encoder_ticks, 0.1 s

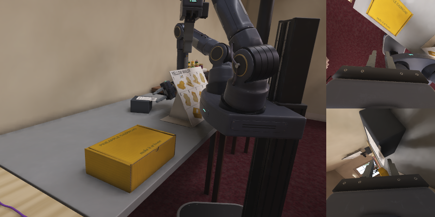R joints 47 54 -22 105 79 79 -69, 387 -365 86, 69 64 -34, -43 -1 -90, 39. L joints -67 56 -132 112 -147 -89 112, 291 310 387, 0 0 -100, 0 -100 0, 25. Torso joints 578. Base. Camera 350 937 396, 0 -96 -28, -100 -1 5
2582,2657,1794,3240,2952,2942,1266,39,1284,2688,549,3323,374,1034,3325,25,578,0,0,2048

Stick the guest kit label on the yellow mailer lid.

2575,2658,1791,3244,2958,2942,1264,39,1284,2688,550,3324,374,1035,3325,25,579,0,0,2048
